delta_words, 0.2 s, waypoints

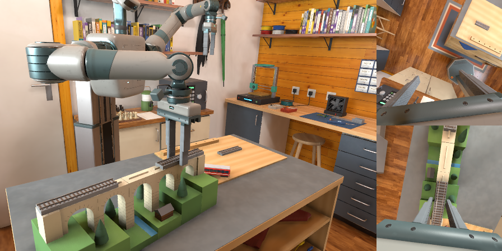R -20 310 696, 1 100 0, -70 1 71, 43. L 123 36 1611, 0 100 0, -35 0 -94, 128. Base. Camera 470, 1 29 96, 100 -4 0

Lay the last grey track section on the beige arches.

R right 1 up 11 away 2 tipaway 0 L away 1 tipaway 0 B500500500
